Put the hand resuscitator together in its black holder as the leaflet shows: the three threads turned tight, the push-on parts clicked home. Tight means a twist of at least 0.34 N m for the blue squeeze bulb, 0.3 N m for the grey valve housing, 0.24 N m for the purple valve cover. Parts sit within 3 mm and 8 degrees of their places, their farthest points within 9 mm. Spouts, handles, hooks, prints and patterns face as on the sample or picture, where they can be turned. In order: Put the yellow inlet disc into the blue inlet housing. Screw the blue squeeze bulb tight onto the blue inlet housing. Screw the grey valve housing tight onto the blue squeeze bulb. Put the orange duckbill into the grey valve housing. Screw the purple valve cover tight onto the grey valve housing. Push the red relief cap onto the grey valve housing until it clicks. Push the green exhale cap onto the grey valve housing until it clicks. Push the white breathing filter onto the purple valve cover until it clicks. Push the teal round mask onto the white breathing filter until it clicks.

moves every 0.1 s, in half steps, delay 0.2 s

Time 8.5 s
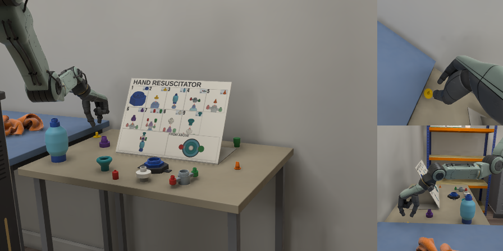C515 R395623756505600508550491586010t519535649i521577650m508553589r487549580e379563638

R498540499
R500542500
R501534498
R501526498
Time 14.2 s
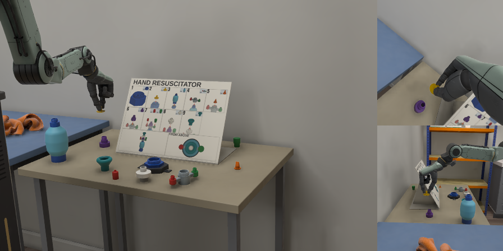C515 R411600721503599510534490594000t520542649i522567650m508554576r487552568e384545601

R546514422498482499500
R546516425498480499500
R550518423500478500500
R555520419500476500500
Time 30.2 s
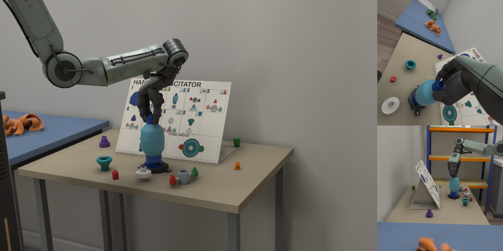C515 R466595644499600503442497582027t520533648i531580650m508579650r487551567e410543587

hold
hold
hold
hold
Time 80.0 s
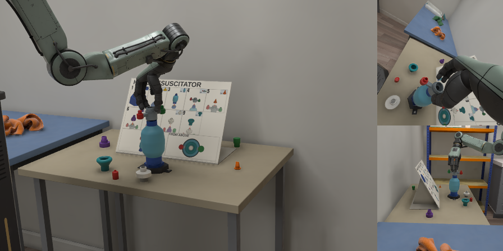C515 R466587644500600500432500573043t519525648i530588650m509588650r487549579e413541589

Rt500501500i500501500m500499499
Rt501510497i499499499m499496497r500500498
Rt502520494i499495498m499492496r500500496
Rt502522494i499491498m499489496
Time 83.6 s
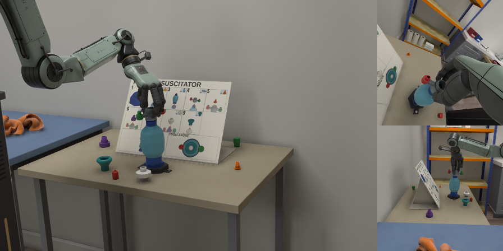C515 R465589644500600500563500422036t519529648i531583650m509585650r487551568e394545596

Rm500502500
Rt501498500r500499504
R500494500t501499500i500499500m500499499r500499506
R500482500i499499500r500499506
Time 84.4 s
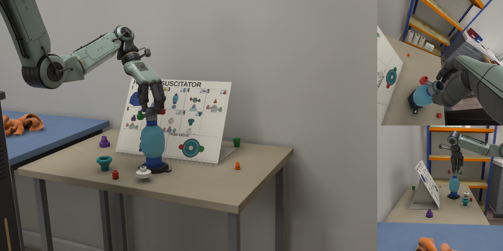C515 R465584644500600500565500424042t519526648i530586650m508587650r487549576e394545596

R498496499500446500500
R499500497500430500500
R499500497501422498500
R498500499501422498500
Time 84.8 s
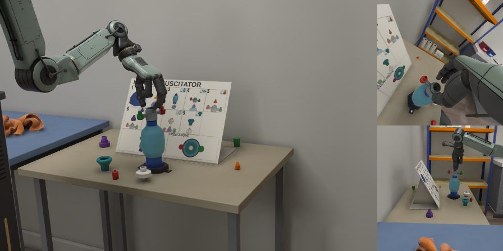C515 R465582644499600500588501452042t519526648i530587650m509587650r487549580e387548586

R500500500501426498500
R500500500501430498500
R500500500503436499500
R500500500502440501500
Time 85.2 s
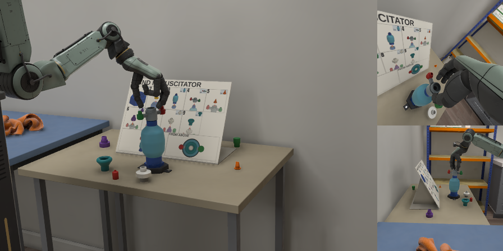C515 R465582644500600499600500508042t519526648i531587650m509587650r487549580e380549576

R501500498500440500500
R501500498501440498500
R501502498502440501500
R500502500502440501500
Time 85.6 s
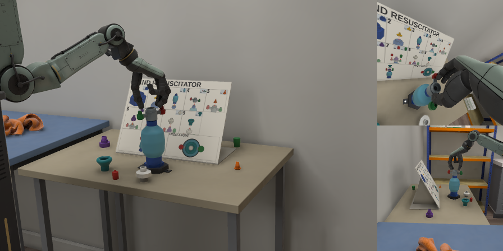C515 R465582644500600499585500553042t519526648i531587650m509587650r487549580e378549573

R500500500500438500500
R501500498500436500500
R501500498500436500500t500498501i500501501m500501500
R503500499500432500500t500496501i500503501m500503500
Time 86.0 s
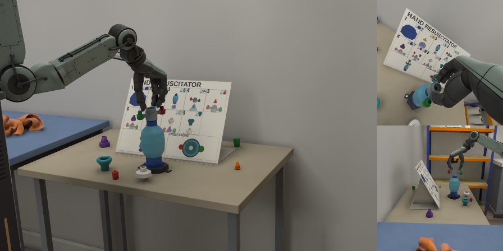C515 R465582644501600500546500589042t519526648i531587650m509587650r487549580e383549576

R502500501499426502500t500497500i500503500
R502500501499420502500
R503500499499414502500
R501500498499416502500
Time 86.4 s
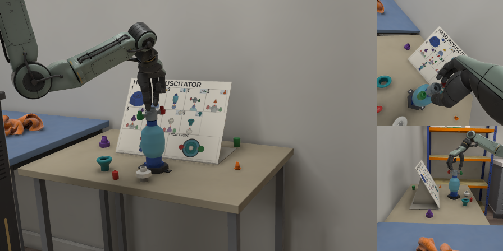C515 R465582644501600500492500600048t519522649i531590650m509590650r487549580e396547581

R500500500499430502500
R500504500497446501500
R500516500497462501500
R500528500499474502500t500503500i500498500m500497500
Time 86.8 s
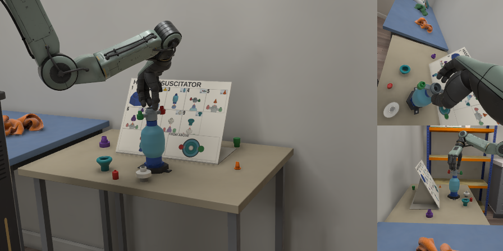C515 R466582644501600501445500583049t519522648i531590650m509590650r487549580e411542588

R500532500t500506500i500494500m500493500
R500528500t500509500i500491500m500491500
R498516499498500499500t500511500i500490500m500490500
Rt500499500i500499500m500499499
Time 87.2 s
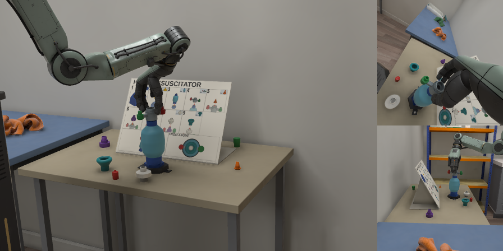C515 R466588644500600500432500573040t519526648i531586650m509585650r487549580e413541589

Rt501507498i500499499m499496498r500500498
Rt502516495i499495498m499493496r500500496
R502500501500506500500t502524493i499490497m499489496
R500498500500524500500t502521494r500500497
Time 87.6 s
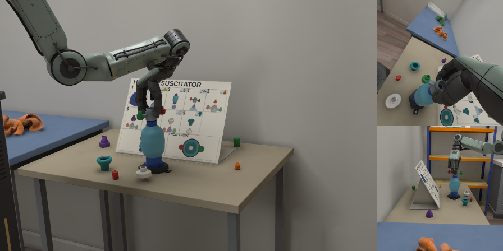C515 R465589644500600500432500573033t520530648i531582649m508583650r487549578e413542589

R498498499500544500500t501517496i499491498r500500497
R498498499500564500500t501514497i499493499m500490497r500500497
R498500499501580498500t501515497r500500497
R498500499501584498500t502519495i499492498m500489497r500501497
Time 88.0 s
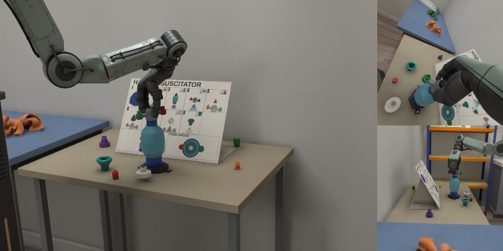C515 R466589644500600499458501591032t519531648i531581649m508582649r487549573e405545585

R498500499501584498500t502522494i499490497m500488496r500501497
R499500502501578498500t503523494m500487496r500501497
R499500502501572498500r500501497
R498500499500568500500
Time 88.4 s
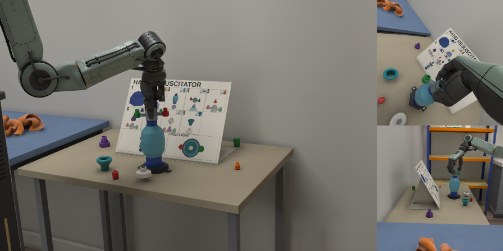C515 R465589644500600500519500598031t519531648i531581649m508582650r487550570e388548578

R498500499500564500500
R499500502499560497500
R499500502499558497500
R499500502498556499500
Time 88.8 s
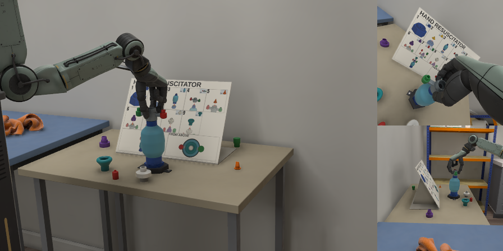C515 R465589644500600500564500577031t519531648i531581649m508582650r487551568e378549573

R500500500500556500500
R500500500501556498500
R499500502500556500500
R499500502500558500500
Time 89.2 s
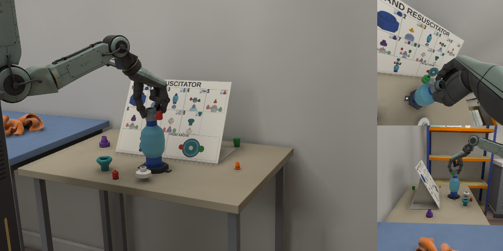C515 R465589644500600500590500543031t519531648i531581649m508582650r487551568e376549572

R500500500498560499500
R499500502500562500500
R501500503500566500500
R502500501499570502500
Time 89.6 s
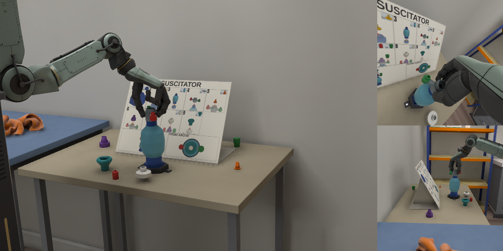C515 R465589644500600500600500505031t519531648i531581649m508582650r487551568e380549576

R502500501499576502500
R499500502499582502500t503522494i498491498r500501500
R499500502499574502500t501511498i499496499m500494498
R502500501499558502500t500499500i501500500m500499500r500499500
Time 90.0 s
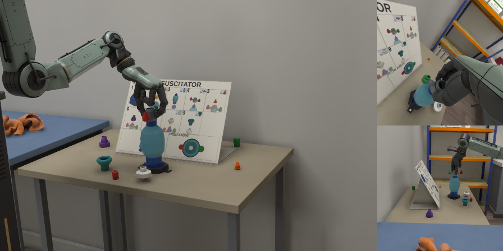C515 R465590644500600500587500451031t519531648i531581649m508582650r487551568e388547588

R500500500499536502500i500501500m500501500r500499500
R498500499499514502500
Rt501500500i500501500m500501500
R500500500t500499500i500501500m500501500
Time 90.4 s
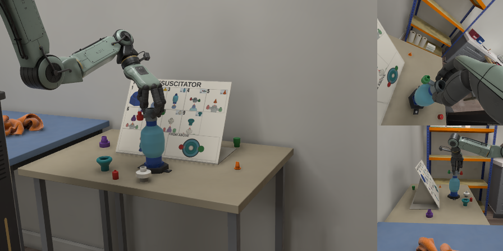C515 R465589644500600500563500422035t519529648i531582650m509584650r487550568e394545596

R500500500500500500500t500497500i500504500m500504500
Rt500497500m500503500
hold
Rt501500500i500499500r500499504
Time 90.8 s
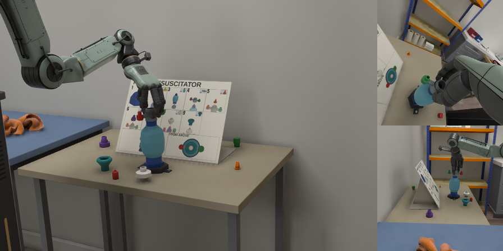C515 R465589644500600500563500422040t519527648i532585650m509586650r487550568e394545596

R500490500t501500500i499500500r500499506
R500478500r500498509
R500470500500492500500r500499507
R500468500500482500500r500500505
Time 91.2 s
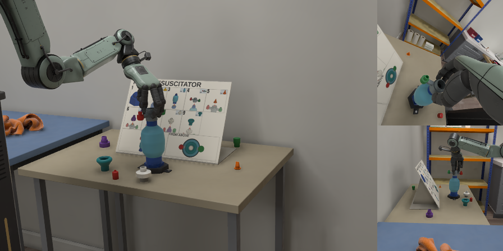C515 R465587644500600500563500422042t520526648i531586650m509587650r487549574e394545596

R500476500500470500500r500500503
R500490500500458500500
R498498499500442500500
R499500497500426500500
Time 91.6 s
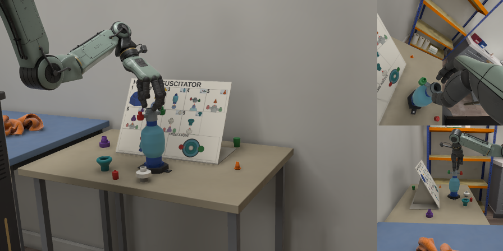C515 R465582645500600500576500435042t520526648i531586650m509587650r487548579e391546592

R499500497500420500500
R498500499501422498500
R500500500503428499500
R500500500503432499500
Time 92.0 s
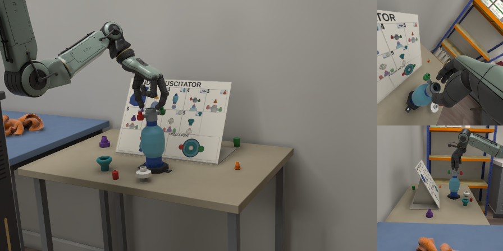C515 R465582644499600499599501485042t520526648i531586650m509587650r487548580e383549579

R500500500501436498500
R500502500501440498500
R501500498502442501500
R501500498502442501500
